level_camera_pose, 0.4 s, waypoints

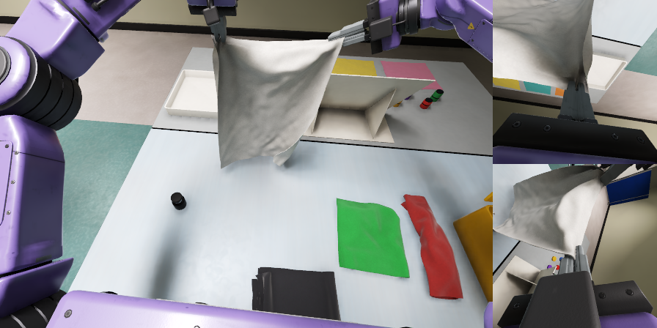R 207 245 531, -76 51 40, -40 -86 32, 6. L -62 244 558, 4 91 40, -99 0 10, 3. Base. Head 6 54. Camera 684, 0 81 58, 100 0 0
R552561383424551540460414532006 L485561390504591540401500510003 B500500500 E500500

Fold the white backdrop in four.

R552558387424550540460414532000 L485557394504591542401500510005
